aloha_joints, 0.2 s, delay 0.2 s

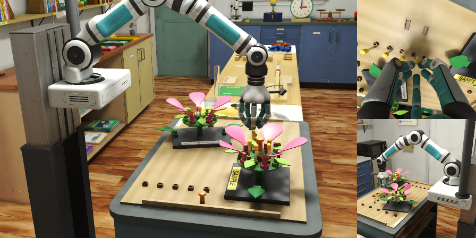R joints -3 48 80 0 53 130, 691 40 114, -1 0 -100, -60 -80 0, 21, tips 0 -19 147, 18 -6 146, 11 15 147, -11 15 146, -18 -6 146. Torso joints 786. Base. Camera 770 -1396 634, -23 92 -33, 97 23 -3
[-0.061, 0.830, 1.394, 0.004, 0.924, 2.269, 0.13, 0.000, -0.019, 0.147, 0.018, -0.006, 0.146, 0.011, 0.015, 0.147, -0.011, 0.015, 0.146, -0.018, -0.006, 0.146, 0.786, 0.000, 0.000, 0.000]

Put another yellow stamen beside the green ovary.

[-0.059, 0.836, 1.398, 0.002, 0.908, 2.267, 0.14, 0.000, -0.019, 0.147, 0.019, -0.007, 0.147, 0.011, 0.015, 0.147, -0.011, 0.015, 0.146, -0.019, -0.006, 0.146, 0.786, 0.000, 0.000, 0.000]
